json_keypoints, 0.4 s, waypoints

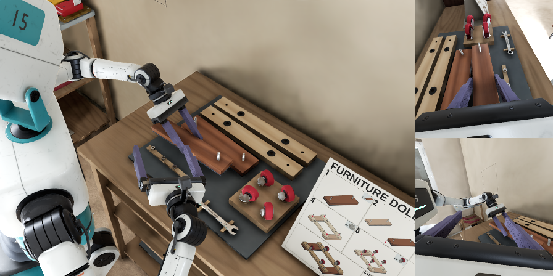R 352 -68 255, 15 99 -7, 94 -16 -29, 128. L 497 75 79, 28 -62 -73, -91 -41 0, 62. Base. Camera 130 -770 1076, 31 61 -73, 90 -44 1
{"right": {"points": [334.4, -186.0, 263.3, 282.6, -55.6, 276.8, 422.0, -79.7, 233.2]}, "left": {"points": [464.1, 149.3, 166.9, 459.6, 58.2, 78.7, 535.0, 91.7, 78.9]}, "base": [0.0, 0.0, 0.000]}

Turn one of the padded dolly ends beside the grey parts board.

{"right": {"points": [334.2, -186.1, 263.3, 282.4, -55.6, 276.8, 421.8, -79.8, 233.2]}, "left": {"points": [446.6, 199.0, 220.9, 484.6, 116.3, 132.8, 535.7, 179.3, 132.9]}}
